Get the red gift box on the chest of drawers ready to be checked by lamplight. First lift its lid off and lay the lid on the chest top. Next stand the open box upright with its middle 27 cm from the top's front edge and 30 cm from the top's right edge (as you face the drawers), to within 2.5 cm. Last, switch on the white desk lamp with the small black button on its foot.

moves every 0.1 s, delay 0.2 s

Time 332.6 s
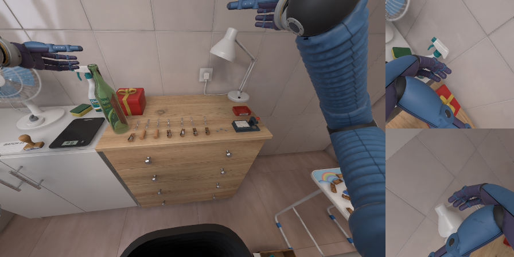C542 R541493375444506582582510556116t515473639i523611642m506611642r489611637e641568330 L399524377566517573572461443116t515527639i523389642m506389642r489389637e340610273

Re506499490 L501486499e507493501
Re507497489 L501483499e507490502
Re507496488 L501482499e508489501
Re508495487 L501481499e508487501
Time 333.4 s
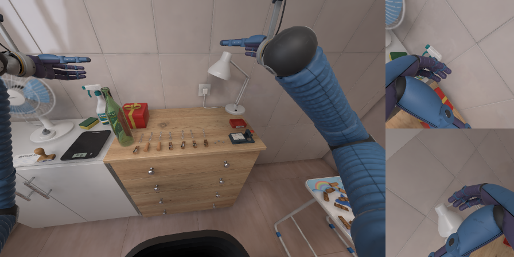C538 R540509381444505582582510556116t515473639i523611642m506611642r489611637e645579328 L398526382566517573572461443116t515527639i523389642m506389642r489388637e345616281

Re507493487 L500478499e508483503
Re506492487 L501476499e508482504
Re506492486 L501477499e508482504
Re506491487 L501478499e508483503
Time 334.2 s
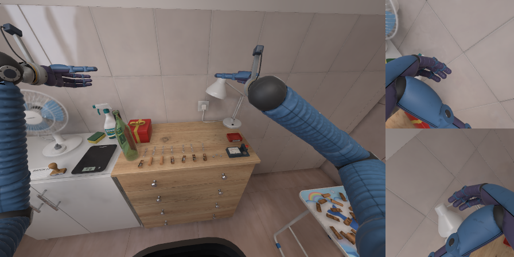C536 R539527386444505582582510556116t515473639i523611642m506611642r489611637e650588322 L397527387566517573572461443116t515527639i523389642m506389642r489388637e350619289

Re504493491 L501487499e507491502
Re502495494 L500490499499500500500e507494503
R500498499 L500492499e507496504
L500492499e507498504
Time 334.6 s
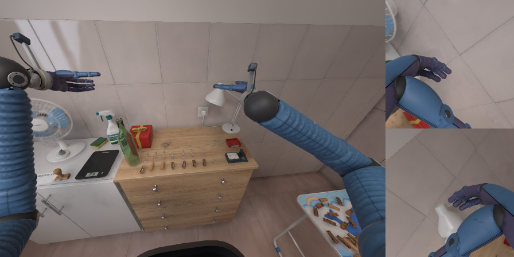C534 R539536388443506582582510556116t515473639i523611642m506611642r489611637e653592320 L397530390566517573572461443116t515527639i523389642m506389642r489388637e353622291

Le506501504
R501498498
hold
hold
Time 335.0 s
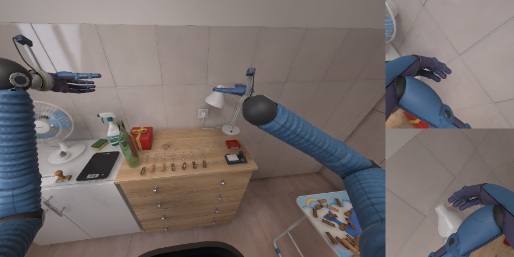C534 R539538389443506582582510556116t515473639i523611642m506611642r489611637e653593319 L397530390566517573572461443116t515527639i523389642m506389642r489388637e355623292

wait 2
Ri499500500m500497500
Ri497500500m499478496r500484501
Ri494500500m499438475r499453491
Ri494500500m500433450r501427460
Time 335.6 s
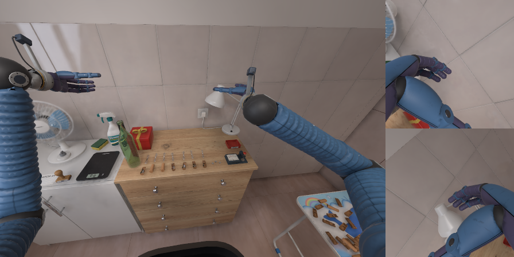C534 R539538389443506582582510556116t515473639i523611642m506610642r489611637e653593319 L397530390566517573572461443116t515527639i523389642m506389642r489388637e355623293

Rm501457448r502443442
Ri498500500r503474452
Rm501497488r501495478
Rm500499496r501499492
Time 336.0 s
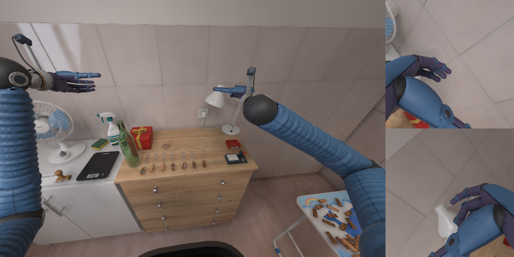C534 R539538389443506582582510556085t515473639i516611642m506536588r491532587e653593319 L397530390566517573572461443116t515527639i523389642m506389642r489388637e355623293

R500498499t500501501i500499500r500501494
R493502500500499499500t500504502i500496500m500500499
R484508502500497497500t500507502i500492500
R474515505500494494500t500509502i500491500
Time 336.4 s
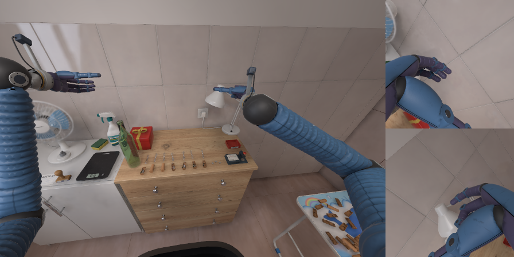C534 R539538389443506582582510556083t515474639i515610642m506534581r491531572e653593319 L397530390566517573572461443116t515527639i523389642m506389642r489388637e355623293

R465521508499492492500t500511501i500490500e484509511
R460524509499491492500t500509503i500490500e481509513
R457526509499491491500t500511501i500490500e479510514
R456527509499490490500t500511499i500490500e478510514
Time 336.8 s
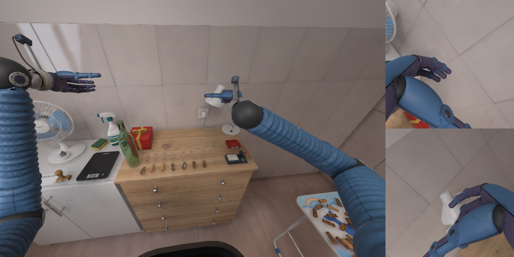C534 R526546392437512577577503563066t515485641i515598642m506534581r491532571e648596322 L397530390566517573572461443116t515527639i523389642m506389642r489388637e355623293

R456526509499490490500t500509498i500490500e478508515
R457526509499490491500t500502499i500489500e478508514
R457526510499490491500i500489500e477507514 L501498499
R456526510499490490500t500505499i500489500e475506515
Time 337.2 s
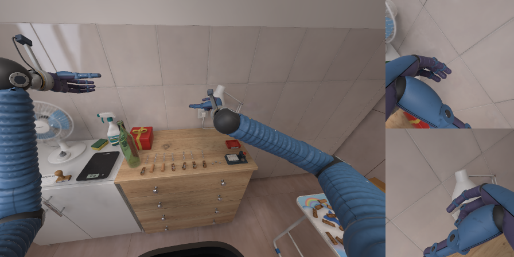C534 R506559396429523567568494573049t515495645i515584642m506534581r491532571e639600329 L397530390566517573572461443116t515527639i523389642m506389642r489388637e355623292

R456527510499490490500t500508501i500495500e475505515
R456526510499490490500t500510501i500496500e475503515
R457525510499490490500t500511501e474501515
R457526510499490490500t499502500i500496499m500500499e473501515
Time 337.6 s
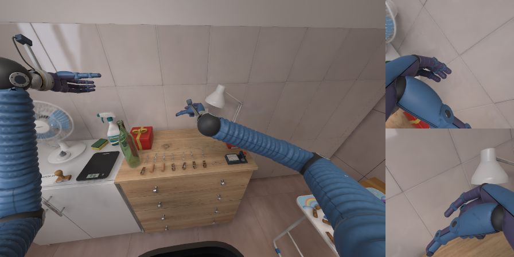C534 R487572400425535556555486583036t515502643i515573642m506534581r491532571e628603336 L397530390566517573572461444116t515527639i523389642m506389642r489388637e356623292

R456527510499490491500t499500500i499500500m500499500e472500515
R456526510499490491500t499503500e472499515
R456525510499490490500i500498500m500499499r500500499e469496516
R458525510499490491500t499505501i501496499m500500496r500500497e469496515
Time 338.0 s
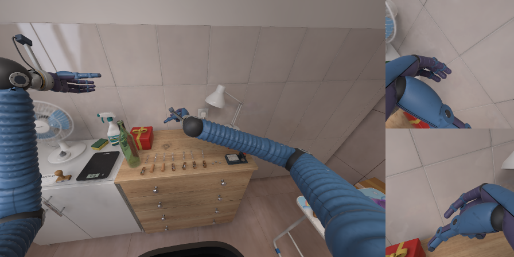C534 R467585404423546544540481590030t516507644i515570642m506535580r491532571e616603342 L397530390566517573572461443116t515527639i523389642m506389642r489388637e356623292

R459523510499491491500t499501500i501500500m500499500r500499500e469496514
R465521508499492492500t499501500r500500501e471496512
R470516507499493494500e474495510
R478512505499495496500i499501500e480497507
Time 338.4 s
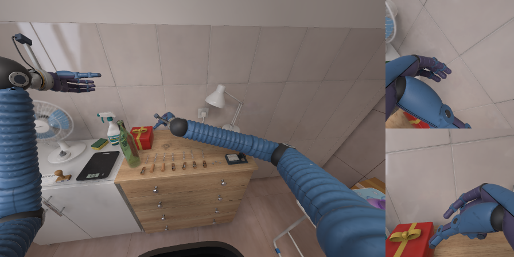C534 R449597408425558532524477595026t516511644i516569642m506535579r491531569e603601349 L397530390566517573572461443116t515527639i523389642m506389642r489388637e356623292

R485508503500497497500
R492504501500498498500
hold
hold
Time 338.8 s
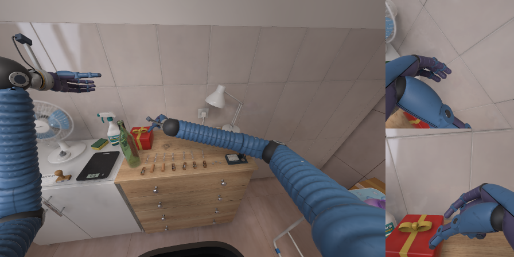C534 R440603410427562527516477596027t516511644i515570642m506535580r491532570e595600352 L397530390566517573572461443116t515527639i523389642m506389642r489388637e356623292

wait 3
R502496499
hold
hold
R502498499
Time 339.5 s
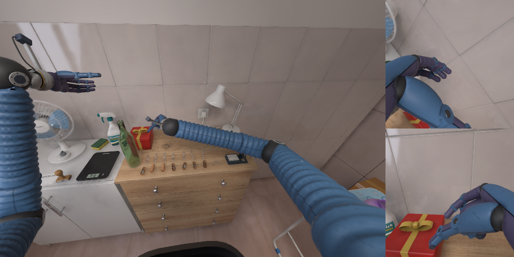C534 R440603410427563526515477596027t516511644i515570642m506535580r491532570e594599352 L397530390566517573572461443116t515527639i523389642m506389642r489388637e356623292

hold
R500498500
R493500503
R484502508500501500500
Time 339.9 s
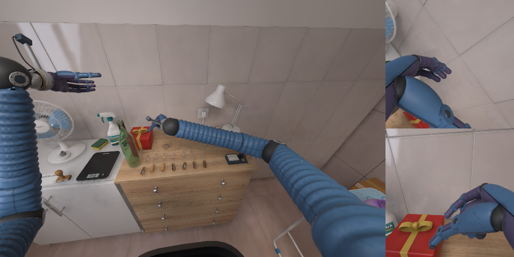C534 R440602410427563527515477596027t516511644i515570642m506535580r491532570e595599352 L397530390566517573572461443116t515527639i523389642m506389642r489388637e356623292

R472504514e468500507
R464505518e461499508
R462506520501501500500e457501506
R464510519e458505503
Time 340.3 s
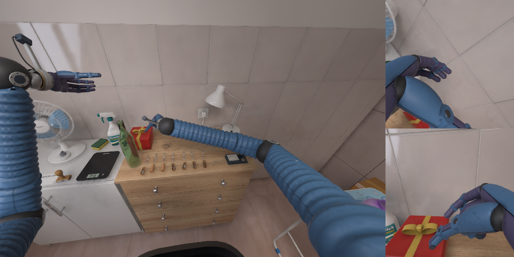C534 R433604414427563527516477596027t516511644i515570642m506535580r491532570e587599354 L397530390566517573572461443116t515527639i523389642m506389642r489388637e356623292

R473515514e467507500
R485521507500501500500e479511497
R495519503e489512496
R500514500e495510496
